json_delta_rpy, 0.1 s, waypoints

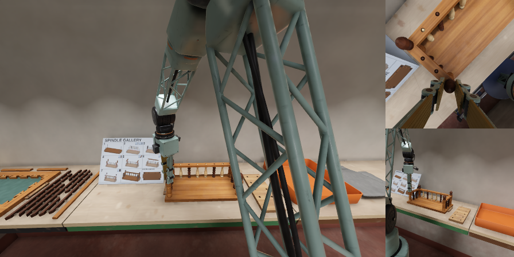R 633 100 1003, 0 0 -100, -96 -28 0, 27. Base. Head -21 20. Camera 67 177 1482, 88 -34 -34, -36 -93 0

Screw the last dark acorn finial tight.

{"arm": {"position": {"x": -0.8, "y": -0.3, "z": 1.2}, "rotation": {"roll": 0.2, "pitch": 0.1, "yaw": -37.8}, "grip": 0.00}, "base": {"forward": 0.0, "left": -0.5, "turn_left": 0.0}, "head": {"pan": 0.4, "tilt": 0.0}}
